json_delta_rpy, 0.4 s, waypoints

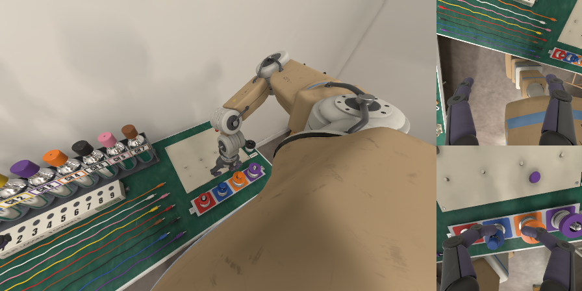R 249 -323 87, 8 -5 -100, -51 -86 0, 39, tips 0 -28 130, 0 27 131. L 294 183 448, 0 0 -100, 0 -100 0, 126, tips 0 75 146, 0 -74 147. Base. Head -49 51. Camera 67 -59 665, 41 -48 -77, -76 -65 0

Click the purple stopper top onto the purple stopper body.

{"right": {"position": {"x": 47.0, "y": -88.3, "z": -4.4}, "rotation": {"roll": 1.6, "pitch": 2.6, "yaw": -3.9}, "thumb": {"thumb_x": 0.0, "thumb_y": 0.1, "thumb_z": 0.0}, "index": {"index_x": 0.0, "index_y": -0.2, "index_z": -0.7}}, "left": {"position": {"x": 0.1, "y": -0.4, "z": 0.0}}}
